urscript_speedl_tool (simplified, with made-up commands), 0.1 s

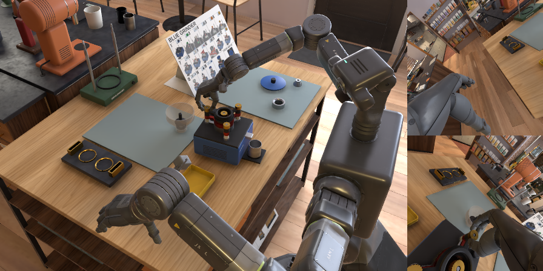R -7 956 1193, 1 100 1, -95 0 32, 16, tips 16 32 123, 23 64 125, 6 63 125, -10 42 56, -22 42 51. L -169 734 497, 0 100 0, 90 0 -44, 96, tips 15 12 123, 21 -106 124, 4 -106 125, -13 -107 122, -28 -104 102. Base. Camera 1142, -2 68 73, 100 2 0

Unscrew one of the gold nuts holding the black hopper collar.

right: speedl(in_tool([0.000, -0.006, -0.001, 0.06, -0.04, -1.34]), a=5)
right: rq_move(251)
right: set_thumb([0.000, 0.000, 0.000])
right: set_index([0.000, 0.000, 0.000])
right: set_middle([0.000, 0.000, 0.000])
right: set_ring([0.000, 0.000, 0.000])
right: set_little([0.000, 0.000, 0.000])
left: speedl(in_tool([0.000, 0.000, 0.000, 0.00, 0.00, 0.00]), a=5)
left: rq_move(0)
left: set_thumb([0.000, 0.000, 0.000])
left: set_index([0.000, 0.000, 0.000])
left: set_middle([0.000, 0.000, 0.000])
left: set_ring([0.000, 0.000, 0.000])
left: set_little([0.000, 0.000, 0.000])
set_base([0.000, 0.000, 0.00])
